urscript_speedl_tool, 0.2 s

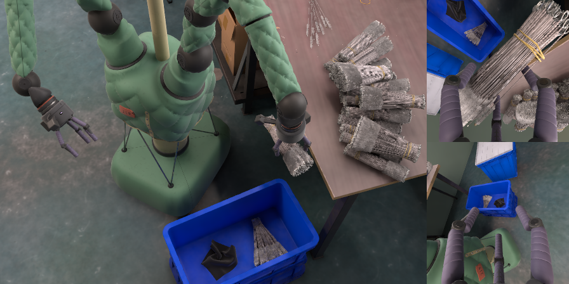R -392 1193 746, 62 64 -46, -59 0 -81, 74. L 230 1217 758, 12 99 12, -11 -10 99, 86. Camera 2050, 0 85 53, 100 0 0

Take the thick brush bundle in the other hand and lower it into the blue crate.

speedl(in_tool([0.052, -0.005, 0.022, 0.14, -0.06, -0.70]), a=5) # right
rq_move(70) # right
speedl(in_tool([0.235, -0.011, 0.006, -0.22, 0.52, -0.34]), a=5) # left
rq_move(63) # left
